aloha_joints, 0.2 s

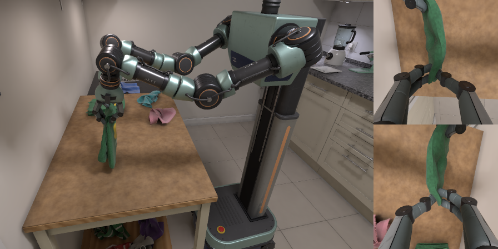R joints 57 -13 56 4 -104 2, 678 -65 237, 12 23 -97, 97 16 16, 2, tips 0 -6 144, 12 11 147, -12 15 145. L joints 55 -13 58 4 -104 1, 678 74 236, 13 -22 -97, -97 16 -17, 2, tips 0 6 145, 12 -12 147, -12 -15 145. Torso joints 748. Base. Camera 618 814 632, -26 -83 -50, -96 27 5
[0.967, -0.220, 1.014, 0.074, -1.817, 0.014, 0.02, 0.000, 0.006, 0.145, 0.012, -0.012, 0.147, -0.012, -0.015, 0.145, 0.986, -0.231, 0.977, 0.078, -1.810, 0.030, 0.02, 0.000, -0.006, 0.144, 0.012, 0.011, 0.147, -0.012, 0.015, 0.145, 0.748, 0.000, 0.000, 0.000]

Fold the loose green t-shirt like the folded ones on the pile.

[0.967, -0.220, 1.015, 0.075, -1.817, 0.013, 0.00, 0.000, -0.019, 0.129, 0.012, 0.013, 0.135, -0.012, 0.002, 0.138, 0.987, -0.231, 0.976, 0.077, -1.810, 0.030, 0.00, 0.000, 0.018, 0.130, 0.012, -0.013, 0.136, -0.012, -0.001, 0.138, 0.748, 0.000, 0.002, -0.004]
